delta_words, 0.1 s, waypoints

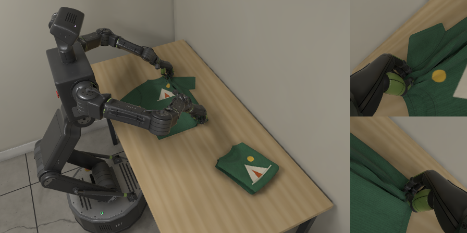R 80 1245 1213, 1 100 1, 91 -1 42, 0, tips 16 51 118, 26 58 124, 5 60 124, -12 57 122, -28 59 110. L -90 1246 1590, 1 100 -1, -91 1 -41, 0, tips 18 -47 120, 24 -62 125, 5 -60 124, -12 -58 122, -28 -60 109. Base. Camera 1261, -2 71 71, 100 3 0

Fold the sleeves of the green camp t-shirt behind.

R left 1 tipaway 0t505524484i494481491m500489496r500498500l500498500 L left 1 down 2 near 2 tipleft 1t503472482i497522490m500509496r500500500l500501500 B500499500
